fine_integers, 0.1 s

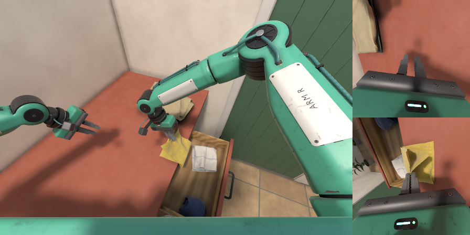R 490 19 904, -16 -40 -90, 35 83 -43, 2. L 485 339 973, 31 -39 -87, -68 55 -49, 17. Base. Head 0 48. Camera 134 3 1443, 67 0 -75, 0 -100 0
49001,1913,90429,-5840,-29258,6624,228,48532,33916,97296,-12190,26553,-7568,1676,0,0,0,-15,8387

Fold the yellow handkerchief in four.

49328,2725,89165,-5786,-28945,7419,0,48523,33923,97296,-12187,26553,-7567,1676,-3,-9,2,-27,8387
